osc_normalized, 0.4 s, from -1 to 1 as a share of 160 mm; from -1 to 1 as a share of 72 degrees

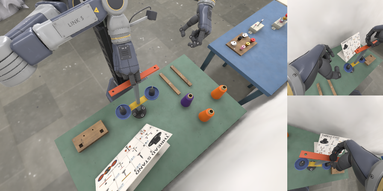R 412 -148 449, -1 1 -100, 91 -41 -1, 25, tips 14 27 124, 24 68 125, 7 66 125, -10 41 58, -21 41 52. L 415 106 462, -16 -60 -79, -96 26 0, 23, tips 17 -20 107, 17 -73 108, 6 -44 74, -10 -40 66, -21 -39 60. Base. Camera 657 -281 900, -33 23 -92, 61 79 -1

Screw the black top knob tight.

[0.002, 0.007, 0.002, -0.003, -0.006, -0.137, 0.26, -0.001, -0.057, 0.006, 0.001, 0.042, 0.002, 0.001, 0.048, 0.005, 0.000, 0.000, 0.000, -0.004, -0.002, 0.008, -0.002, 0.006, 0.000, 0.000, 0.000, 0.000, 0.52, 0.000, 0.000, 0.000, 0.000, 0.000, 0.000, 0.000, 0.000, 0.000, 0.000, 0.000, 0.000, 0.000, 0.000, 0.000, 0.000, 0.000, 0.000]
